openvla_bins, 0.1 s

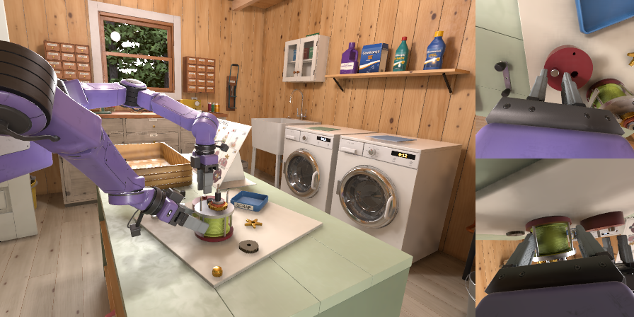R -115 171 741, 68 47 56, -53 -22 82, 80. L -113 101 917, -4 97 23, 58 21 -79, 30. Base. Camera 394, 4 -97 -23

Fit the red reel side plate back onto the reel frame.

128 128 128 128 128 128 190 128 134 129 128 128 128 82 128 128 128
